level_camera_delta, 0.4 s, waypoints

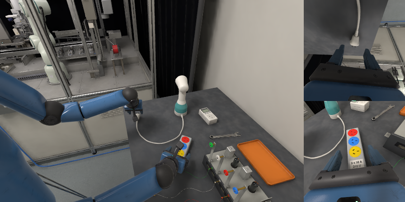R 100 640 431, 38 55 74, 89 0 -46, 80. L -119 613 704, 0 87 49, -100 0 0, 60. Base. Camera 695, -2 61 79, 100 4 0

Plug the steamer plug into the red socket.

R500499497506501497500 L500500500500500500500 B500500500
